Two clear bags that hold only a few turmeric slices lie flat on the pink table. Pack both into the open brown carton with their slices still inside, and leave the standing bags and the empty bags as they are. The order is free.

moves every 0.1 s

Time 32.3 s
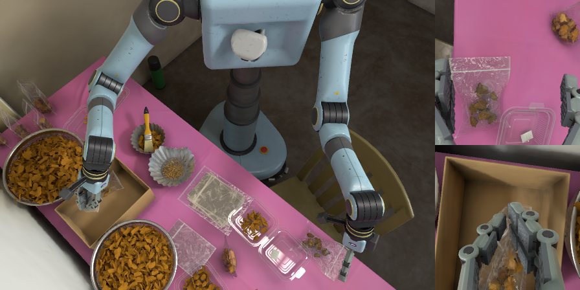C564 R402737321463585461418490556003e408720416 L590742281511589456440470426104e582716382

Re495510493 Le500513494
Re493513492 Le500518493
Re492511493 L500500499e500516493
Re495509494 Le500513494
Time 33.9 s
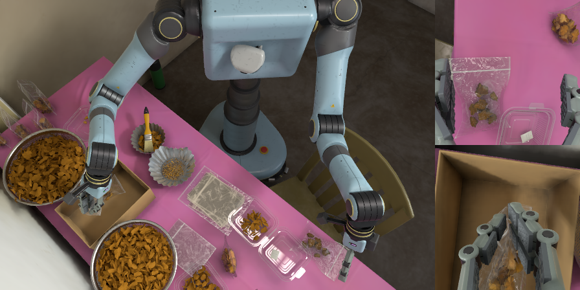C564 R401745319463585462418489556003e406730411 L590742281511589456440470426104e582727378

R500543500
R500539502
R501531502
R501524502
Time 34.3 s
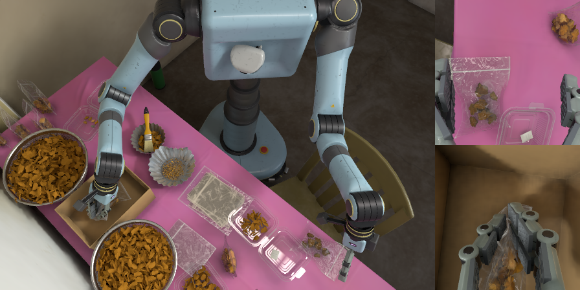C564 R402761320463585462418489556003e410737416 L590742281511589456440470426104e582727378

R501519502
R500510501
R500503501500500500540
R500500500500500501540
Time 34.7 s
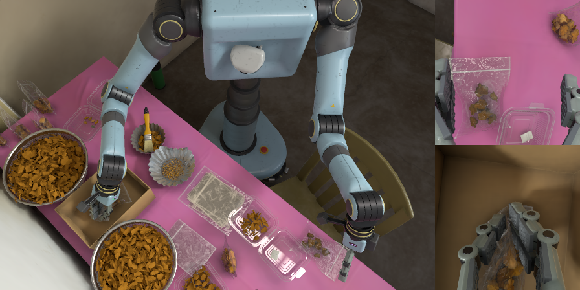C564 R402765320463585462418489556009e411739418 L590742281511589456440470426104e582727378

R500499500500500500540
R500499500500500500540
R500499501500500500531
hold
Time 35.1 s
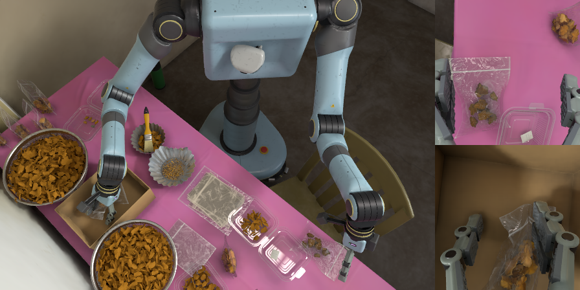C564 R402765320463585462418489556058e412739418 L590742281511589456440470426104e582727378

hold
hold
hold
R500493499 L500498498506500500460
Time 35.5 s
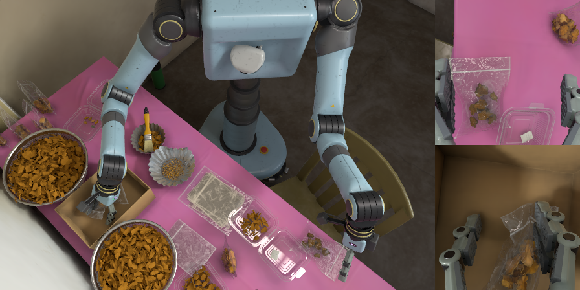C564 R402764320463585462418489556058e412739418 L590742281511590457440471425104e582727378

R500485499 L500495496513500500460
R500476499 L500488498520500501460
R500469499 L501486504523500501464
R501462499499500500500 L502499508521500500500
